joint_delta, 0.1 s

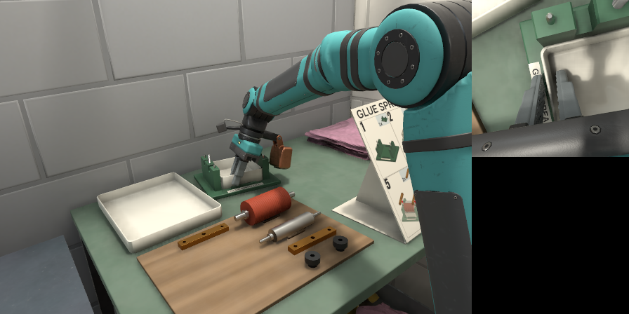R joints 19 15 97 27 71 81, 775 -142 839, 13 40 -91, 95 -32 -1, 16. Base. Camera 59 404 1256, 74 -57 -36, -64 -77 -8

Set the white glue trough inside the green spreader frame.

R500501499499503502499 B500500500
